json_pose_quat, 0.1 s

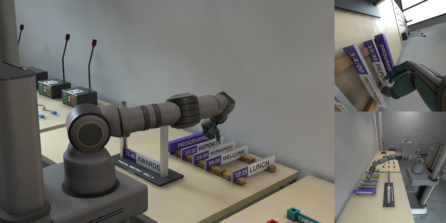R 679 121 89, 48 -1 -88, 6 100 2, 19, tips 13 24 105, 20 55 105, 5 55 106. Base. Camera -556 -958 698, 65 70 -30, 74 -68 1
{"arm": {"position": [0.679, 0.121, 0.089], "rotation": [0.247, 0.029, 0.969, 0.003], "gripper": 0.019, "thumb": [0.013, 0.024, 0.105], "index": [0.020, 0.055, 0.105], "middle": [0.005, 0.055, 0.106]}, "base": [0.000, 0.000, 0.000]}

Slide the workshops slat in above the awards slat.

{"arm": {"position": [0.679, 0.120, 0.084], "gripper": 0.018, "thumb": [0.013, 0.023, 0.105]}}
